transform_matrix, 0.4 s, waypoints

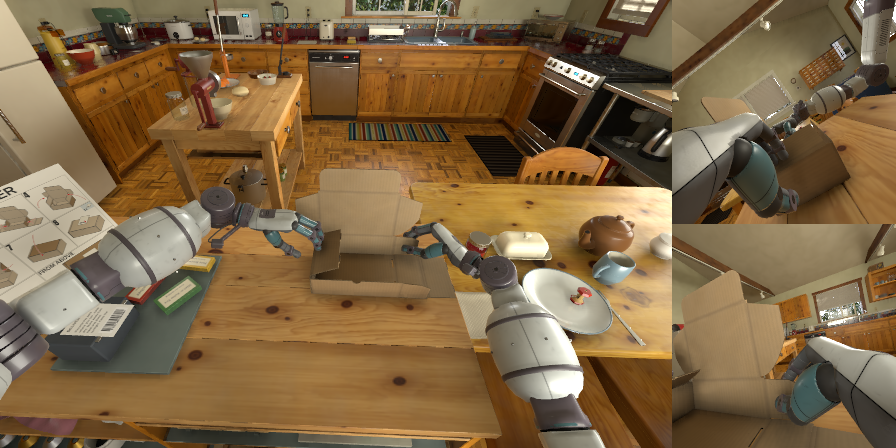R 784 -108 43, 19 81 -56, 90 9 43, 0, tips 23 50 152, 29 72 154, 6 63 153. L 689 177 82, 8 -54 -84, -11 83 -55, 51, tips 21 -22 153, 30 -93 154, 6 -93 154. Base. Head 9 41. Camera 164 13 647, 74 11 -66, 15 -99 0
right matrix: -0.398 0.898 0.186 0.784 0.582 0.090 0.808 -0.108 0.709 0.430 -0.559 0.043; gripper: 0.000; thumb: 0.023 0.050 0.152; index: 0.029 0.072 0.154; middle: 0.006 0.063 0.153
left matrix: -0.991 -0.109 0.077 0.689 -0.134 0.829 -0.543 0.177 -0.004 -0.549 -0.836 0.082; gripper: 0.051; thumb: 0.021 -0.022 0.153; index: 0.030 -0.093 0.154; middle: 0.006 -0.093 0.154
base: 0.000 0.000 0.000
head: 0.151 0.720

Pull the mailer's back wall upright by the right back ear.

right matrix: -0.398 0.899 0.185 0.784 0.582 0.091 0.808 -0.108 0.709 0.429 -0.559 0.040; thumb: 0.023 0.073 0.142; index: 0.029 0.055 0.147; middle: 0.007 0.054 0.149
left matrix: -0.993 -0.096 0.075 0.693 -0.122 0.812 -0.571 0.163 -0.006 -0.576 -0.818 0.081; gripper: 0.064; thumb: 0.021 -0.017 0.153; index: 0.030 -0.099 0.154; middle: 0.006 -0.102 0.154
